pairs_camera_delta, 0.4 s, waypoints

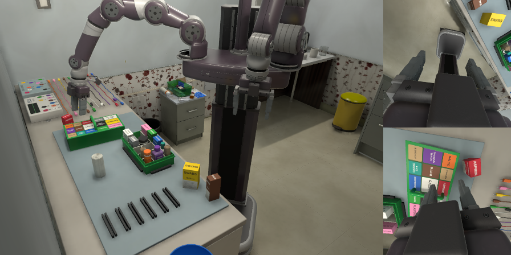R -514 -79 1258, -16 90 39, -78 -36 51, 49. L 199 -51 925, -2 86 51, -96 -16 24, 94. Base. Camera 718, 2 -86 -50

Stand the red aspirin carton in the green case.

R: position x=-76 y=-14 z=+26 rotation rx=-5.9 ry=-3.7 rz=-0.8 | L: position x=+0 y=+0 z=+0 rotation rx=-0.1 ry=+0.0 rz=+0.0 | base forward=+0 left=+0 turn_left=+0.0
